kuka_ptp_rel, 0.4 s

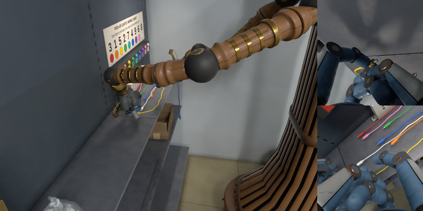R joints 25 42 -85 112 -4 -97 -120, 711 33 1126, 76 -7 -65, -65 -12 -75, 0, tips 0 26 138, 20 0 179, 0 -22 91, -20 0 179. L joints 36 72 -94 58 102 -76 -128, 792 216 1023, -14 -40 -91, 81 48 -34, 0, tips 0 -28 138, 13 0 158, 0 22 90, -14 0 159. Torso joints 552. Base. Camera 399 1190 1641, 24 -84 -48, -97 -24 -5

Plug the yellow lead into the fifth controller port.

R: PTP_REL {A1 -2.45, A2 0.29, A3 -2.46, A4 -6.29, A5 1.80, A6 16.26, A7 -1.58}
L: PTP_REL {A1 -2.92, A2 0.13, A3 1.39, A4 -7.29, A5 0.58, A6 -4.92, A7 -13.30}
